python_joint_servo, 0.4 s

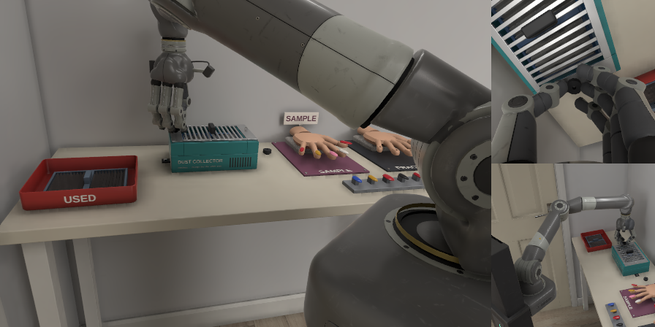R joints -23 64 -72 67 27 103 173, 727 -120 110, 0 0 -100, -43 90 0, 20, tips 0 -21 176, 30 13 176, 0 22 179, -30 14 176. Torso joints 634. Base. Camera 31 415 347, 60 -71 -37, -75 -66 6
arm.servo_j([-0.397, 1.111, -1.255, 1.175, 0.470, 1.790, 3.026])
arm.gripper.move(0.020)
arm.move_thumb(0.000, -0.021, 0.176)
arm.move_index(0.030, 0.013, 0.176)
arm.move_middle(0.000, 0.022, 0.179)
arm.move_ring(-0.030, 0.014, 0.176)
torso.move(0.634)
base.move(0.000, 0.000, 0.000)

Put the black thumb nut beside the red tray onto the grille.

arm.servo_j([-0.407, 1.133, -1.297, 1.176, 0.492, 1.823, 2.962])
arm.gripper.move(0.006)
arm.move_thumb(0.000, -0.022, 0.176)
arm.move_index(0.030, 0.014, 0.176)
arm.move_middle(0.000, 0.023, 0.179)
arm.move_ring(-0.030, 0.015, 0.176)
